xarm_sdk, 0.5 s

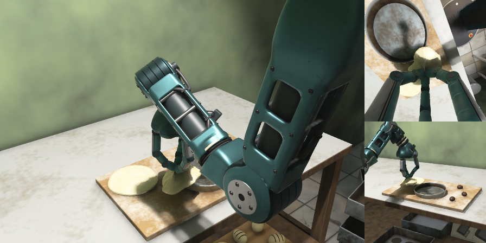R 424 -87 101, 0 0 -100, -39 92 0, 0, tips 0 -9 150, 8 5 150, -5 3 148. Base. Camera -59 361 543, 64 -63 -45, -71 -71 -2
arm.set_servo_cartesian([423.5, -87.5, 101.1, 179.8, -0.1, -157.3])
arm.set_gripper_position(0)
arm.move_thumb(0.0, -9.4, 149.7)
arm.move_index(8.2, 4.8, 149.6)
arm.move_middle(-4.5, 2.6, 148.1)
base.move(0.0, 0.0, 0.0)

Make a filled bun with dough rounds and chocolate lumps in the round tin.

arm.set_servo_cartesian([433.7, -188.3, 84.2, 180.1, -0.1, -157.3])
arm.set_gripper_position(1)
arm.move_thumb(0.0, 0.0, 144.5)
arm.move_index(-6.8, -4.2, 139.5)
arm.move_middle(6.5, -4.4, 140.0)
base.move(0.1, 0.0, 0.0)
